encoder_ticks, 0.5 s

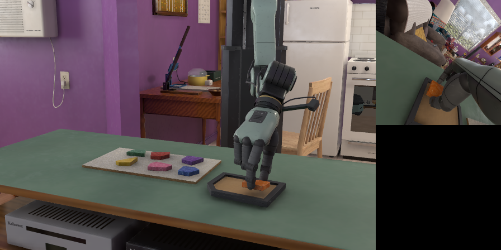R joints 4 25 81 -21 -69 31, 751 -102 49, 7 -5 -100, 83 -56 9, 26, tips 20 25 148, 19 86 150, 8 54 76, -13 52 67. Torso joints 674. Base. Camera 1691 -251 389, -98 -1 -22, -1 100 0
2093,2328,2964,1806,1266,2404,26,20,25,148,19,86,150,8,54,76,-13,52,67,674,0,0,2048

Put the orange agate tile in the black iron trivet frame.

2091,2332,2941,1800,1287,2406,10,21,36,147,21,75,148,8,54,76,-13,52,67,674,0,0,2048
